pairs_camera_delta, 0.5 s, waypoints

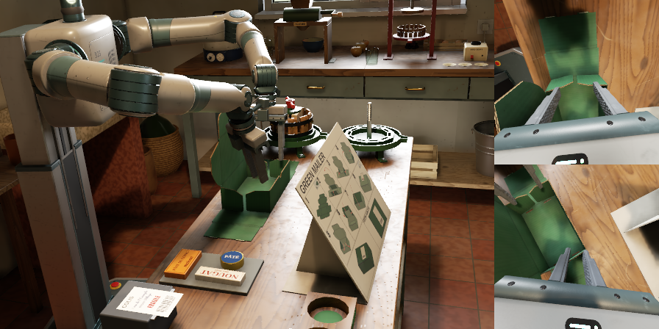R 35 30 1533, 25 77 59, 57 37 -73, 30. L 66 -28 1759, 4 96 26, 95 4 -30, 79. Base. Camera 747, -7 -92 -39

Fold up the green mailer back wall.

R: position x=-77 y=+97 z=-104 rotation rx=-4.5 ry=+36.6 rz=+31.3 grip=-30 | L: position x=+1 y=+7 z=+4 rotation rx=+0.0 ry=+0.2 rz=+0.5 grip=+1 | base forward=+0 left=+0 turn_left=-0.1
